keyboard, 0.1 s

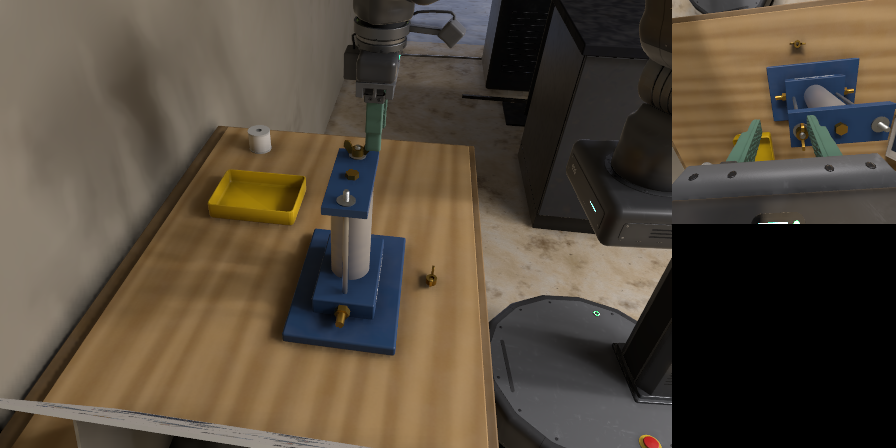R 56 356 655, 0 100 0, -17 0 -99, 56. Base. Camera 1408, 0 62 78, 100 0 0

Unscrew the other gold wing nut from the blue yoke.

> a3 w8
